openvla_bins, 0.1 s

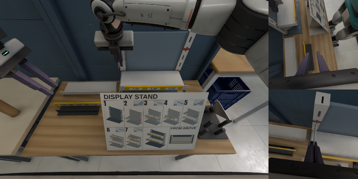R -68 -125 509, 0 33 95, 100 -1 0, 3. L -318 -4 405, 34 58 74, 1 78 -63, 28. Base. Head 0 51. Camera 591, 0 -63 -78

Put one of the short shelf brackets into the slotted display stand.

128 126 129 129 127 129 0 128 128 128 128 128 128 55 128 128 128 128 128
